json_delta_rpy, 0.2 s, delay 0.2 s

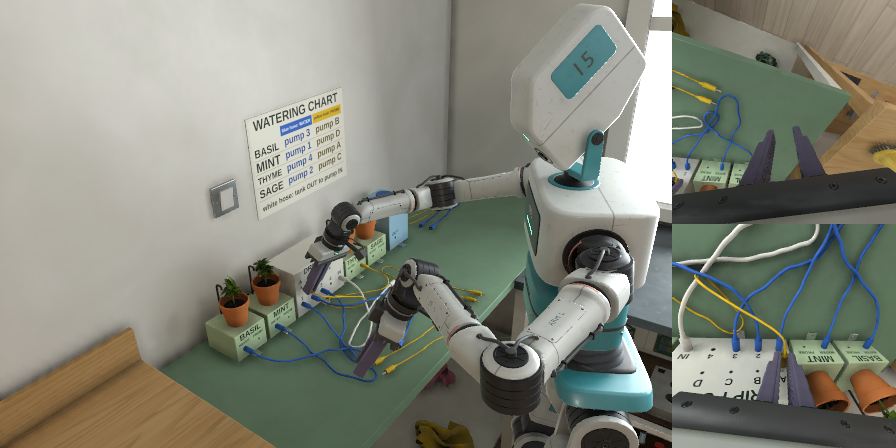R 700 -128 104, 45 -3 -89, 46 87 20, 11. L 497 231 155, 47 0 -88, 1 100 1, 31. Base. Camera 329 1154 955, 19 -88 -44, -98 -19 -6

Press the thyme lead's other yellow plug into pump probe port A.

{"right": {"position": {"x": 7.9, "y": -4.3, "z": 0.7}, "grip": 0.00}}
